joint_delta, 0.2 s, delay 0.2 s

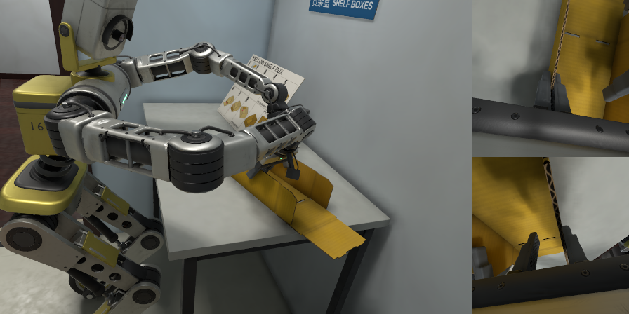R joints 98 41 -96 81 -55 84 -78, 472 -139 842, -23 45 -87, -90 -44 0, 36. L joints 108 2 -116 60 -52 50 -18, 576 -86 844, 22 -46 -86, -90 -44 1, 2. Torso joints 233. Base. Camera 251 -836 1257, 19 87 -46, 98 -16 11

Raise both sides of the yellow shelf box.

R497483502466501511486499 L496497498496498501498498 B500500500
